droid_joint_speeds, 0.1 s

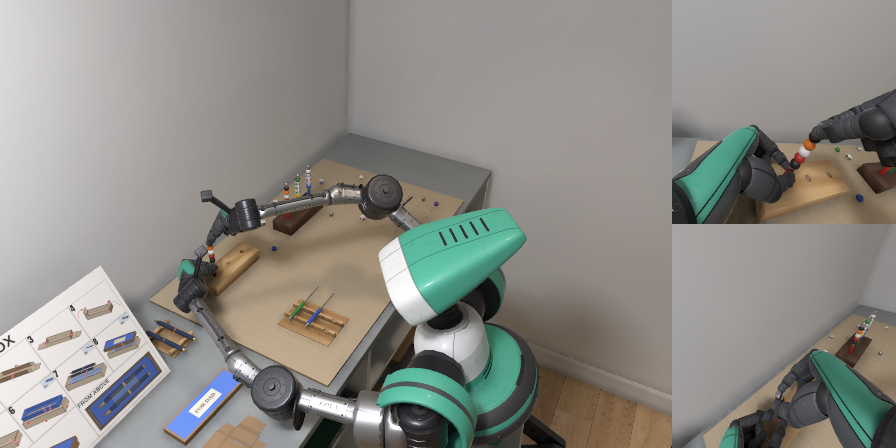R joints 143 14 -118 66 79 -79 131, 746 -114 171, 56 19 -81, 33 -94 1, 3, tips 14 33 124, 16 58 126, 6 45 62, -10 42 56, -22 42 51. L joints 99 8 -65 42 106 -43 28, 750 -102 78, -15 -86 -49, -98 18 0, 0, tips 16 -37 124, 16 -55 126, 6 -45 62, -10 -43 56, -22 -42 51. Torso joints 123. Base. Camera 10 905 1092, 29 -76 -58, -93 -36 1

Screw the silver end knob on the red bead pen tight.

[-0.10, 0.81, 0.27, 0.45, 0.13, 1.14, -1.51, 0.94, 0.000, 0.000, 0.000, -0.005, 0.014, 0.001, 0.000, 0.000, 0.000, 0.000, 0.000, 0.000, 0.000, 0.000, 0.000, -0.01, 0.00, 0.01, -0.02, 0.01, -0.01, -0.03, 1.00, 0.000, 0.000, 0.000, 0.000, 0.000, 0.000, 0.000, 0.000, 0.000, 0.000, 0.000, 0.000, 0.000, 0.000, 0.000, 0.000, 0.000, 0.000, 0.00]
